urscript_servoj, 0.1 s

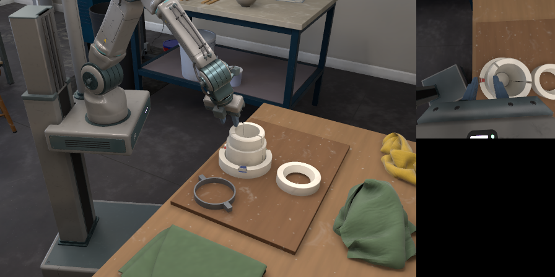R joints 26 25 -8 106 37 61 57, 509 -159 959, 19 44 -88, 93 -37 1, 34. Torso joints 474. Base. Camera 533 -1280 1615, -7 84 -54, 100 9 1
servoj([0.4455, 0.4303, -0.1454, 1.8523, 0.6374, 1.0583, 0.9961])
rq_move(176)
set_torso([0.474])
set_base([0.000, 0.000, 0.0000])

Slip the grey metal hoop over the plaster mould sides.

servoj([0.4827, 0.4577, -0.1162, 1.7940, 0.5611, 1.1968, 0.8225])
set_base([0.000, 0.000, 0.0003])
